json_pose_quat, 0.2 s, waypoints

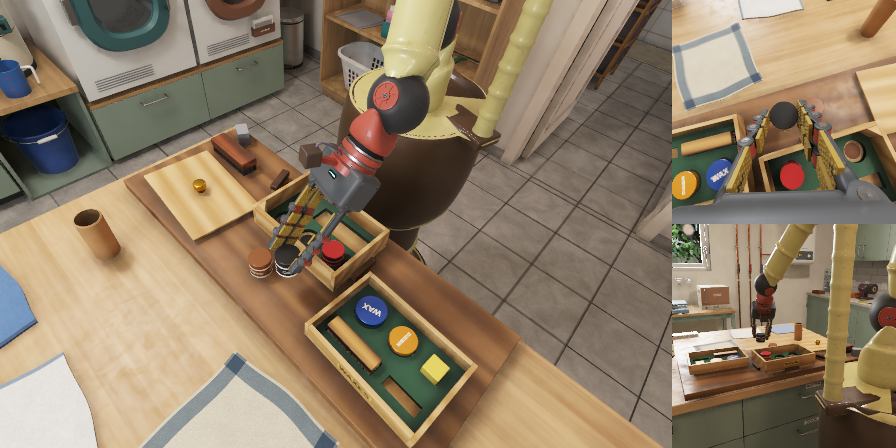R 523 287 1008, 58 -1 -82, -3 -100 -1, 41. Camera 693 616 1505, -40 -52 -76, -84 53 8
{"arm": {"position": [0.523, 0.287, 1.008], "rotation": [0.000, 0.953, -0.013, 0.303], "gripper": 0.041}}

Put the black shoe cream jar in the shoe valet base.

{"arm": {"position": [0.502, 0.270, 1.026], "rotation": [0.016, 0.951, -0.063, 0.302], "gripper": 0.031}}
